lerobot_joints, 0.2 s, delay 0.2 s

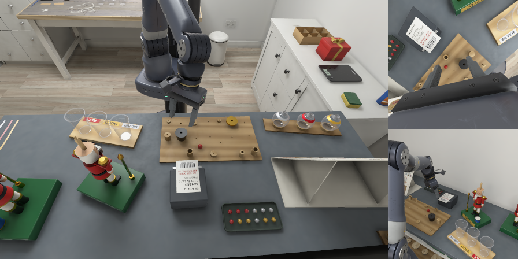R joints -39 25 85 -14 63 59, 454 251 198, 24 -9 -97, -26 -97 3, 64. Torso joints 511. Base. Camera 839 378 667, -59 -13 -79, -25 97 3
{"j1.pos": -38.5, "j2.pos": 25.4, "j3.pos": 84.7, "j4.pos": -14.5, "j5.pos": 62.9, "j6.pos": 59.0, "grip.pos": 58, "t1.pos": 511.4, "forward.pos": 0.0, "left.pos": 0.0, "turn_left.pos": 0.0}

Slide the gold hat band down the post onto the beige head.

{"j1.pos": -49.9, "j2.pos": 25.8, "j3.pos": 90.6, "j4.pos": -14.1, "j5.pos": 56.4, "j6.pos": 59.8, "grip.pos": 58, "t1.pos": 511.4, "forward.pos": 0.0, "left.pos": 0.0, "turn_left.pos": 0.0}
